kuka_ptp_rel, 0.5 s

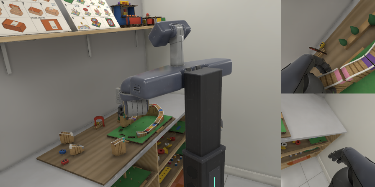R joints 88 29 -26 116 29 -104 -10, 299 -522 172, 0 0 -100, 83 -56 0, 96, tips 15 -12 123, 21 106 124, 4 106 125, -13 107 122, -28 104 102. L joints -25 81 -98 22 54 -79 74, 641 -55 99, -8 21 -97, -92 -38 -1, 31, tips 15 -24 124, 24 -70 125, 7 -70 125, -10 -43 56, -22 -41 51. Torso joints 638. Base. Camera -689 716 725, 79 -55 -28, -59 -80 -8

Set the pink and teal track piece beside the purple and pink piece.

L: PTP_REL {A1 -0.70, A2 -1.11, A3 0.14, A4 -1.44, A5 -0.40, A6 1.11, A7 0.07}
L: GRIP(15.9)
